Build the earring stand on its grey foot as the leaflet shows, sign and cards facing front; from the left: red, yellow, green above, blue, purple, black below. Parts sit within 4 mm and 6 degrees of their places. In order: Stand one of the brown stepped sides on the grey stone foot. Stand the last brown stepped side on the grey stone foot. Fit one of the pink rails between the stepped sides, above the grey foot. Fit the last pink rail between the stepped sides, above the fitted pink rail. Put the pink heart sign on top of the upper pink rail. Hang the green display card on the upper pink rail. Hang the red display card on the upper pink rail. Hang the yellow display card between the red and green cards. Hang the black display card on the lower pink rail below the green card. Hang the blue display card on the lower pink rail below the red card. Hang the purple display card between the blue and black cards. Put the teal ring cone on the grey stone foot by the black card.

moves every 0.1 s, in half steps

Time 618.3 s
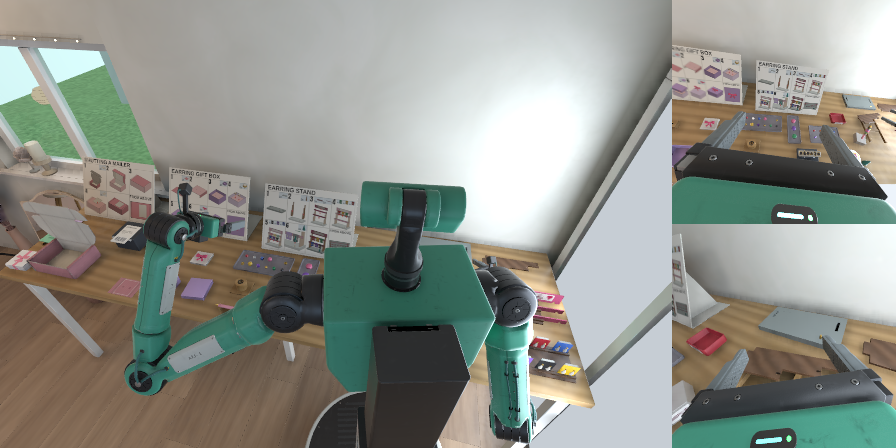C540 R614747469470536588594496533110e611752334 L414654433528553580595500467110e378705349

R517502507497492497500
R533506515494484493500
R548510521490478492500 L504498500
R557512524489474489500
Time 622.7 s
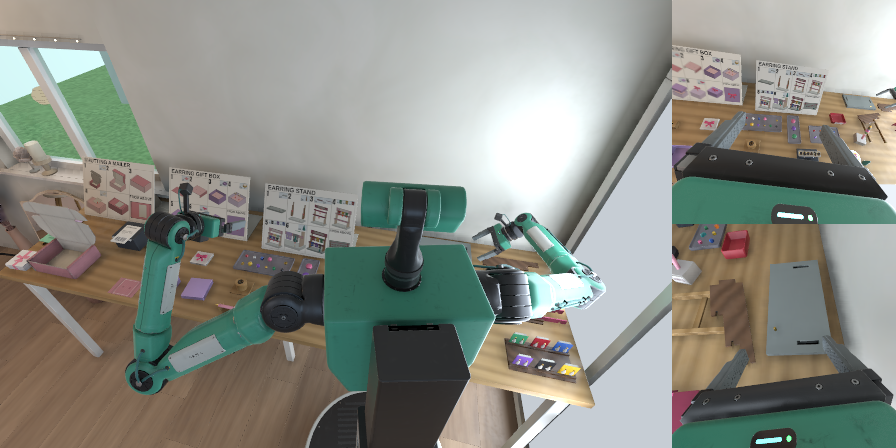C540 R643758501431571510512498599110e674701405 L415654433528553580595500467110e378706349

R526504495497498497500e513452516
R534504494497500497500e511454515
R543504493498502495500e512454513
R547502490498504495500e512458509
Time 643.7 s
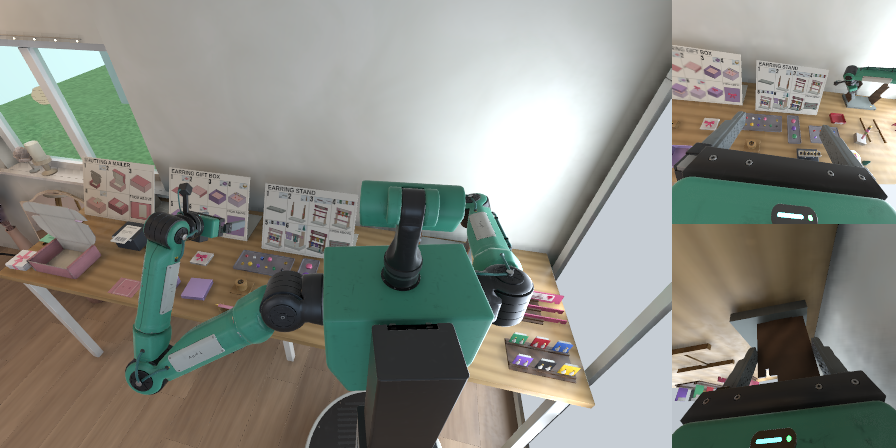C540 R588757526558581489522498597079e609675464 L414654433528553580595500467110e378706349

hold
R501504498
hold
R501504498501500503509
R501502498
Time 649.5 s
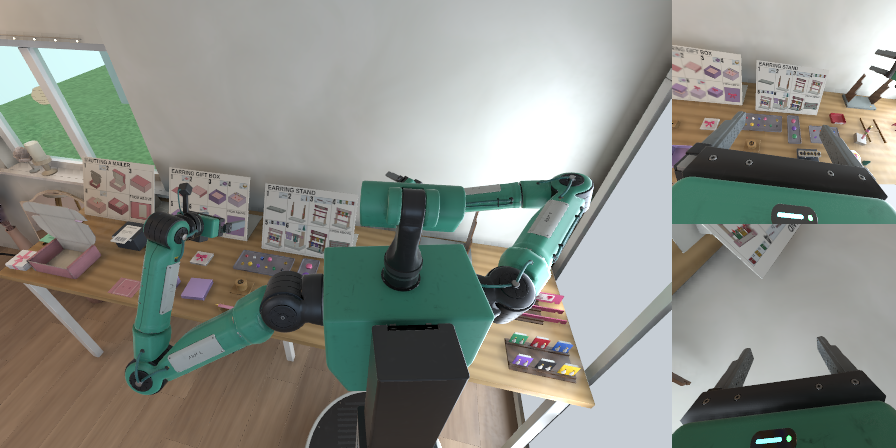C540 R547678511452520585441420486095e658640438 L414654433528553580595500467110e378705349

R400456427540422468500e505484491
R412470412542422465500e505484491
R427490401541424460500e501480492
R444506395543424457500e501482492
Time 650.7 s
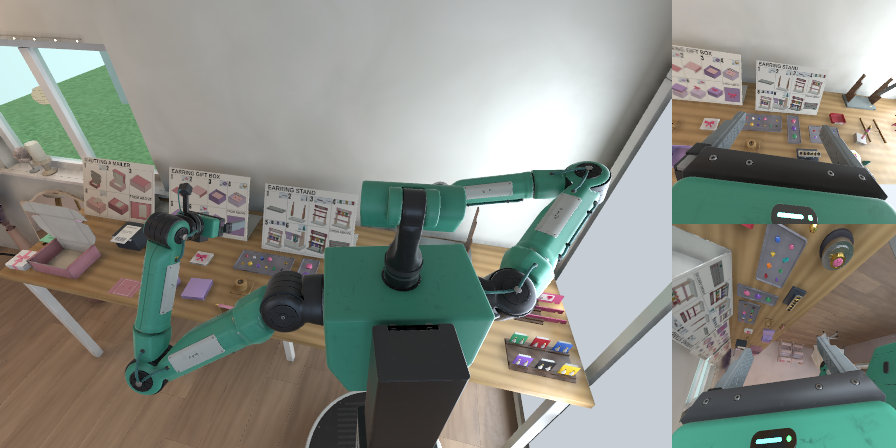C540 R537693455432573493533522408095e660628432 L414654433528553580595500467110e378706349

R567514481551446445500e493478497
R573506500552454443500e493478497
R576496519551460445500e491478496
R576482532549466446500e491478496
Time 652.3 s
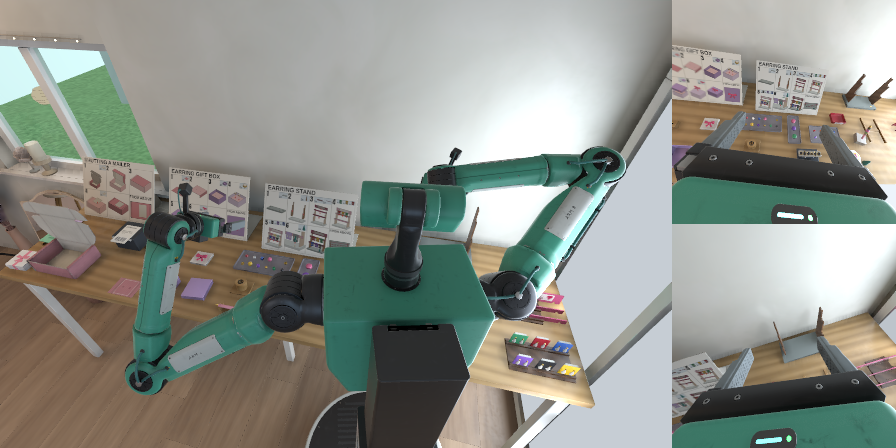C540 R582658476531559574592501461095e657615427 L414654433528553580595500467110e378705349

R514468501514504491500e496496500
R509478499509504493500e497496503
R505488498506502496500
R505494498
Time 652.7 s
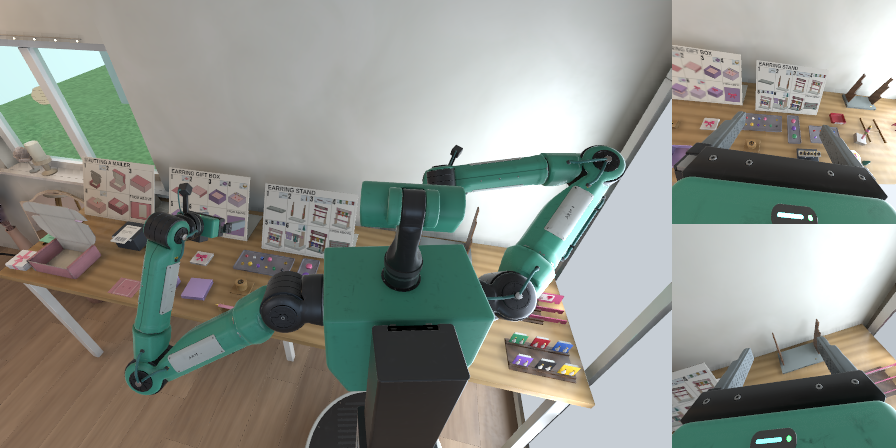C540 R584654476535553577591499459095e656614427 L414654433528553580595500467110e378705349

hold
R503498497
hold
hold
B500505500
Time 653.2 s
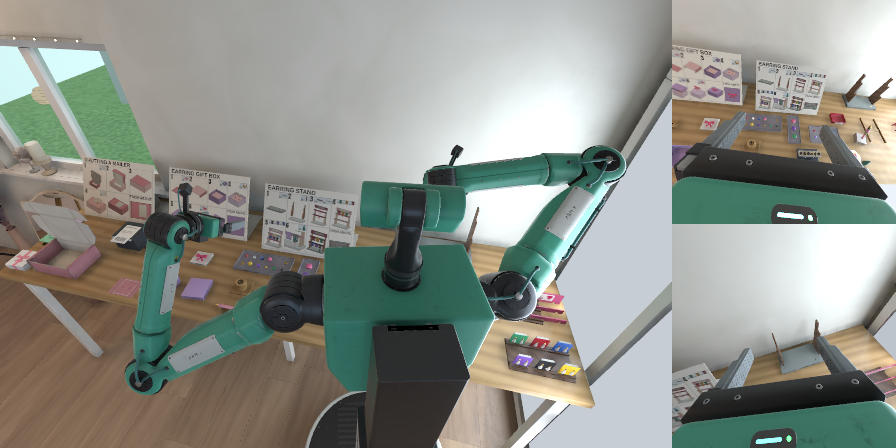C540 R584654476535553577591499459095e657614427 L414654433528553580595500467110e378705349

B500513500
B501524501
B501534501
B501543501
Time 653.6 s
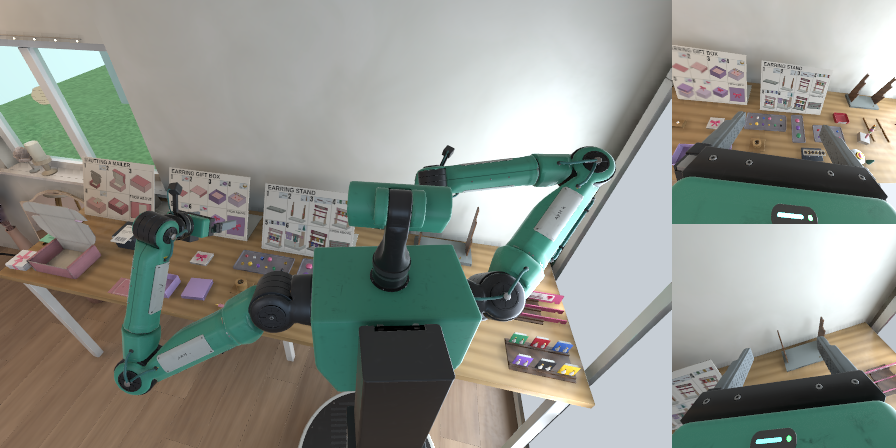C540 R575654476534553577591500459095e647614427 L406654433527554580595500468110e369705349

B501550501
B501557501
B501561501
B501565502
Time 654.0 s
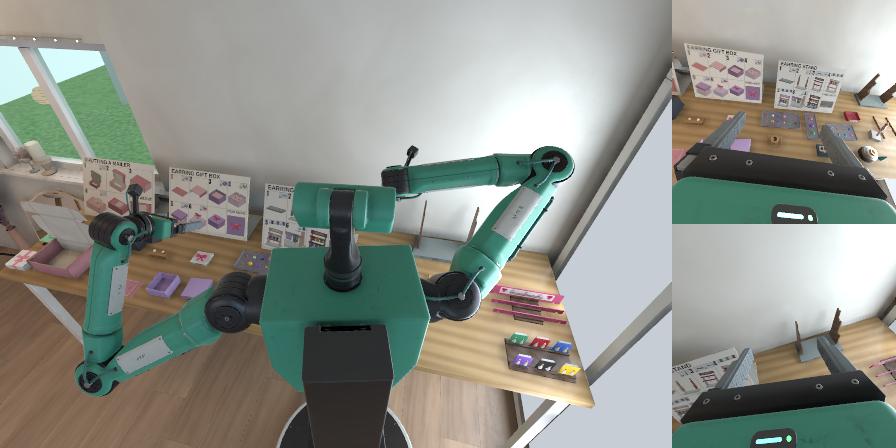C540 R550654476534553577592500460095e623614428 L380654433527553580595500468110e344705348

B502567502
B502567502
B501566502
B501563501
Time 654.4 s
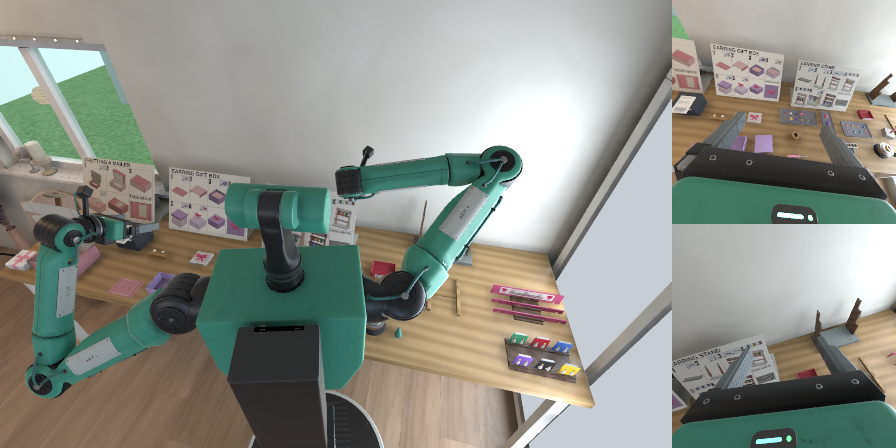C540 R519654477534553578592499460095e593614429 L350654432527553580595500468110e315705347

B501559501
B501553502
B501545501
B501536501
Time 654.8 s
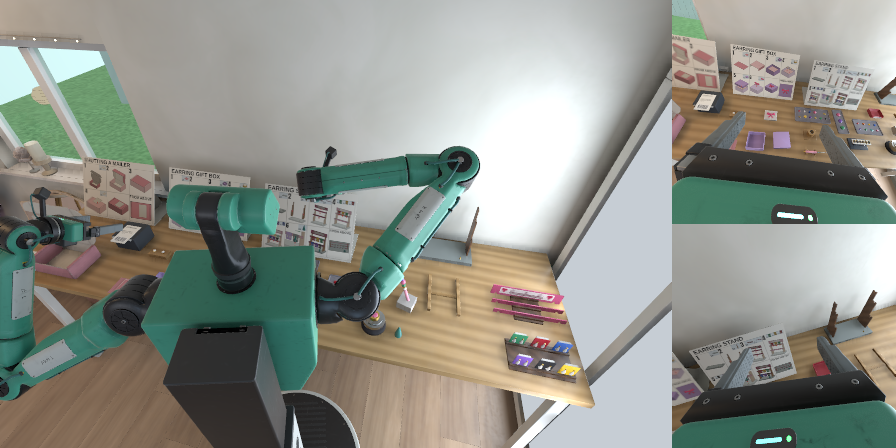C540 R497654477534553578592499461095e569614429 L328654431527553580595500469110e292705347

B501527501
B500517500
hold
hold
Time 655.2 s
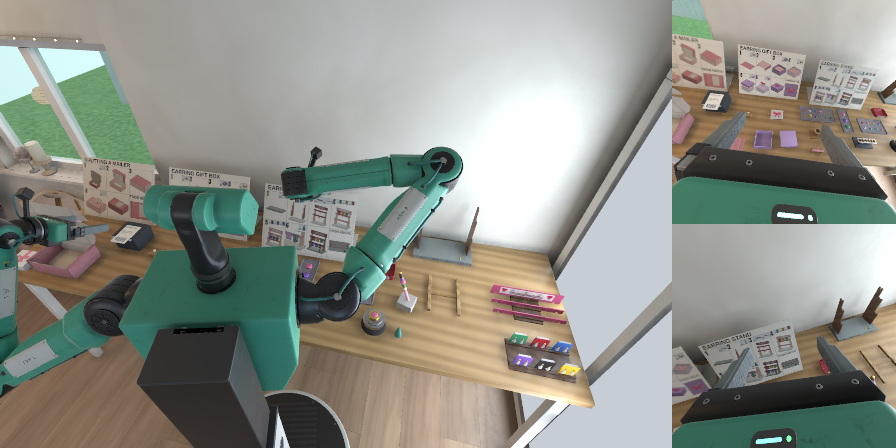C540 R487654477534553578592499461095e561614428 L318654431527553580595500469110e283705347

hold
hold
hold
hold
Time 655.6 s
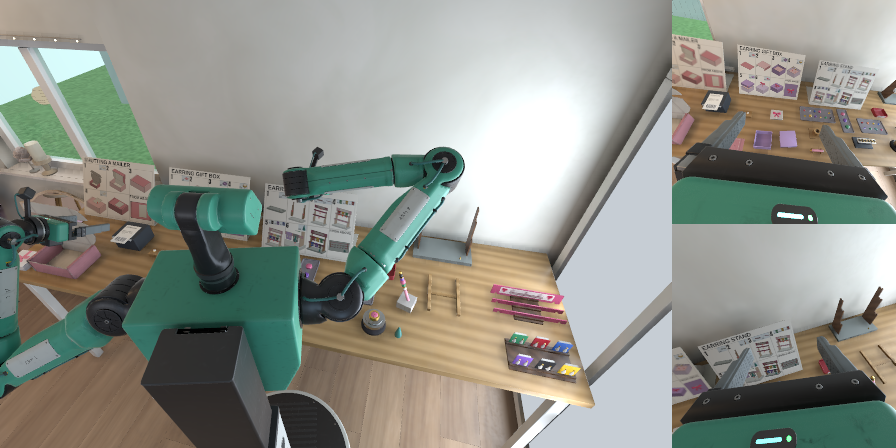C540 R487654477534553578592500461095e561614429 L319654431526553580595500469110e284705346

hold
hold
hold
hold
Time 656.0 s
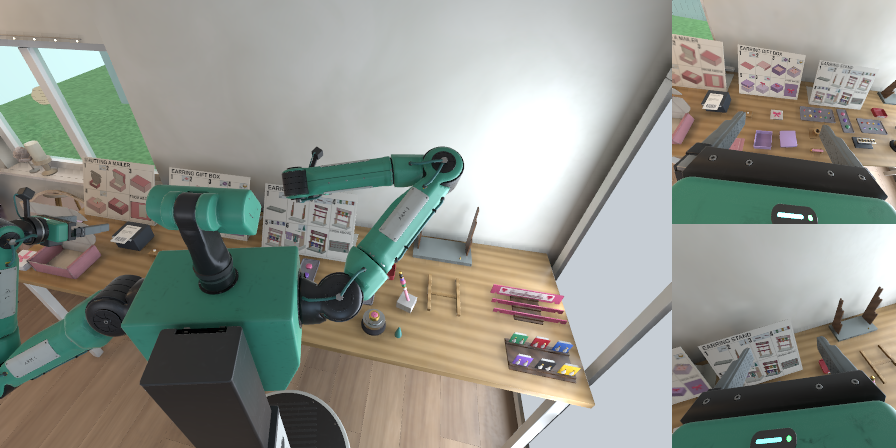C540 R487654477534553578592500461095e561614429 L319654431526553580595500469110e284705346

R523512501e519498478
R547526506500498500500e544510459
R571538506e564540452
R584548509499498502500e575566445
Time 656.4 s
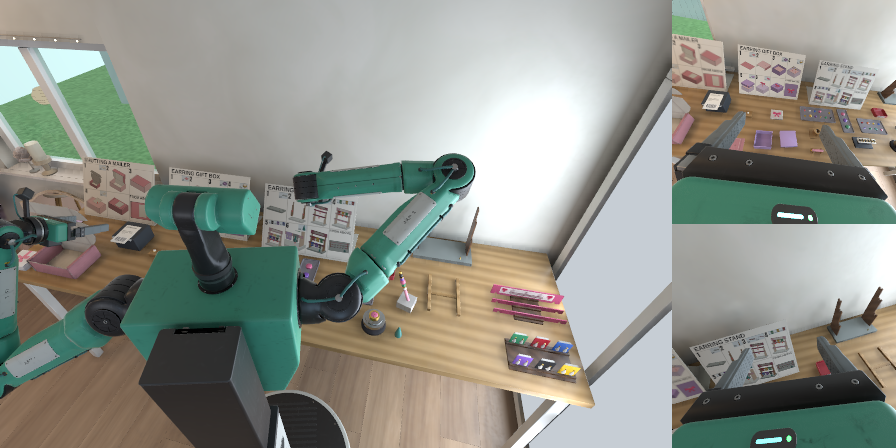C540 R494658478533553578592499461095e569618422 L318654431527553580595500469110e284705346

R587550513499498502500e576574437
R582546510498496499500
R562536505
R542524503
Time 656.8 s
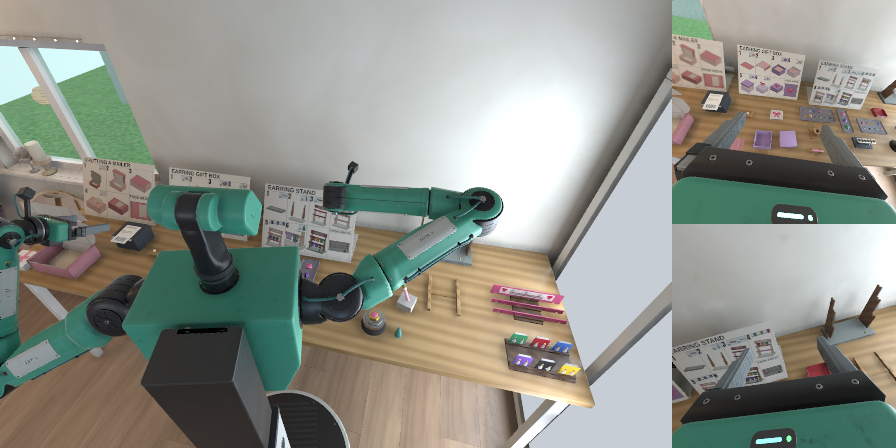C540 R513669480531554578593499464095e584633408 L319654431526553580595500469110e284705346

R521512502
hold
R501498498
hold
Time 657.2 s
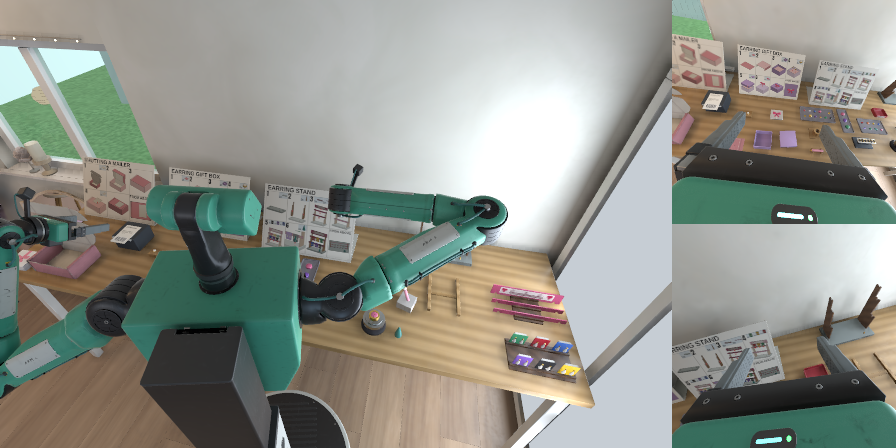C540 R516671481531554578593499464095e585636406 L319654431526553580595500469110e284705346

hold
R504502501499498502500
R506514511495496502500
R510532525488494504500
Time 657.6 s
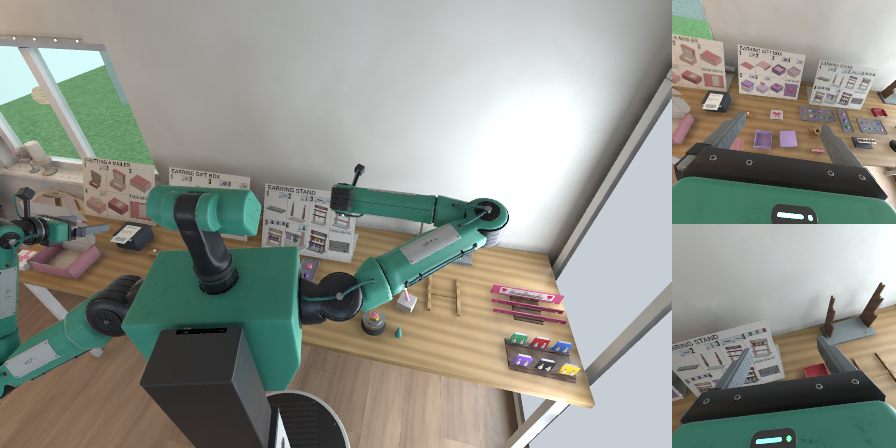C540 R516672482529556578594500465095e586637405 L319654431526553580595500469110e284705346

R517548539480492507500e507530498
R525564551477490510500
R539578560477486515500
R553590563478484517500
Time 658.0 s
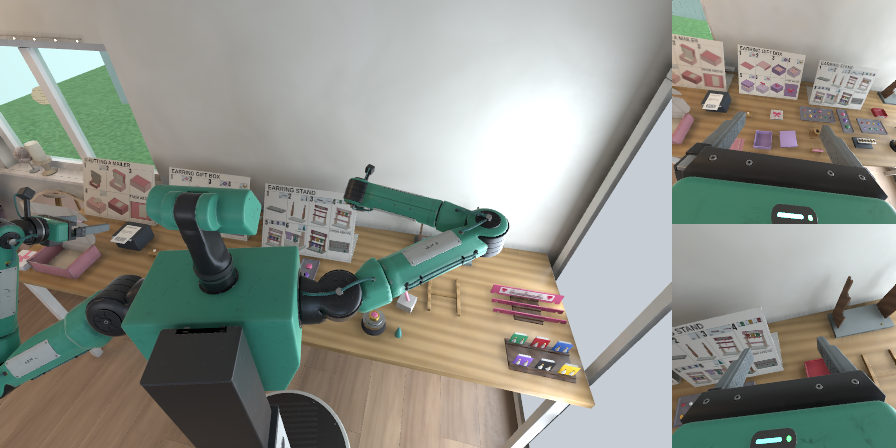C540 R523689495517571568596502473095e588644404 L319654431526553580595500469110e284705346

R570596564481484521500
R590604565488486521500
R614608559495488519500
R640606548502492516500
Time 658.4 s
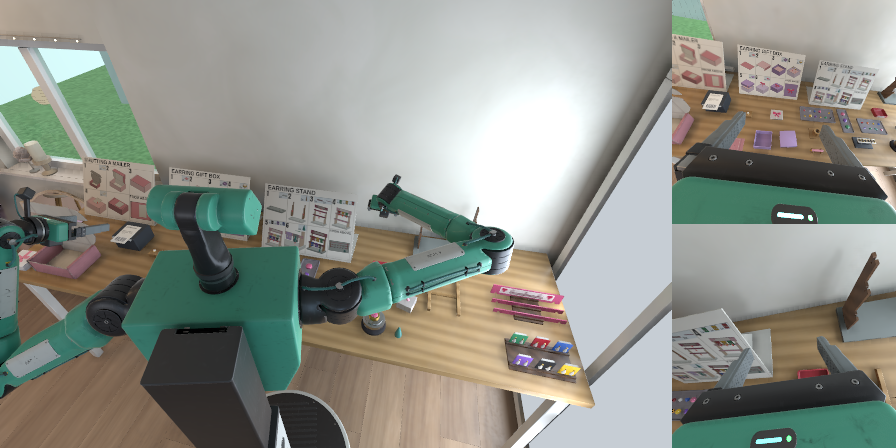C540 R541709507501578562597513481095e592653397 L319654431526553580595500469110e284705346

R665600534511498511500
R685594516516502502500
R693580496519504495500
R698566476520508488500
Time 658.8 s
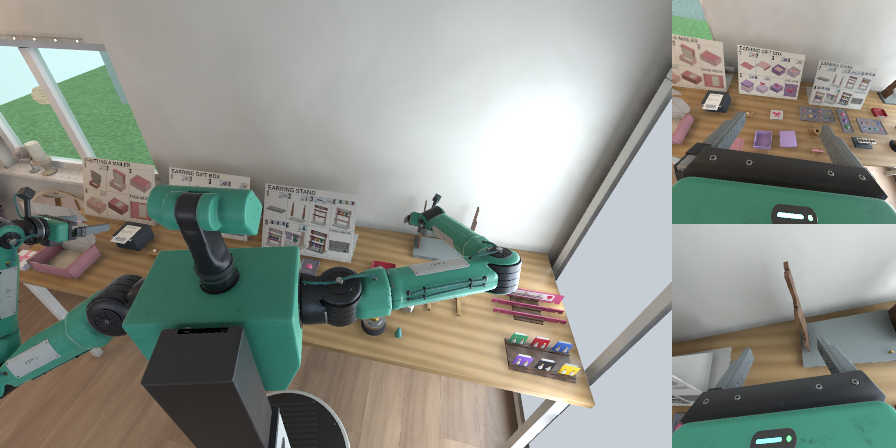C540 R584732511500571571597517483095e594660387 L319654431526553580595500469110e284706346

R692550463520510482500
R675534452519510479500
R650520451515510478500
R618510456512508481500
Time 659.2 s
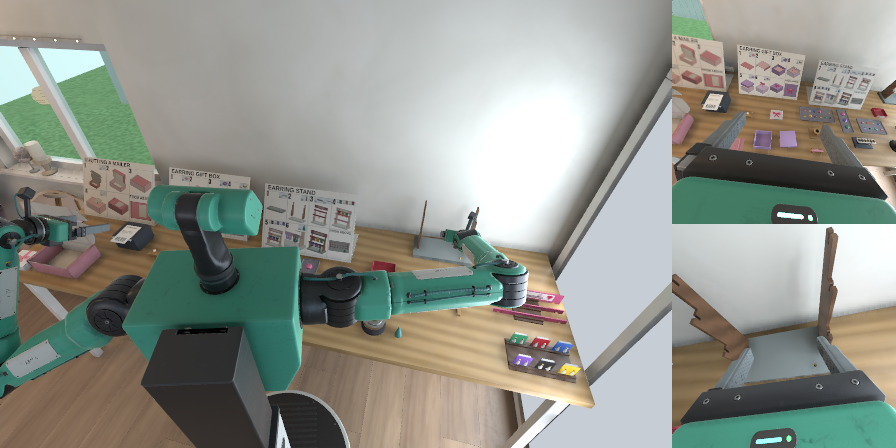C540 R620739501515560578597505477095e596662378 L319654431526553580595500469110e284705346

R581502467508506486500
R544498481504504491500
R516496491
hold
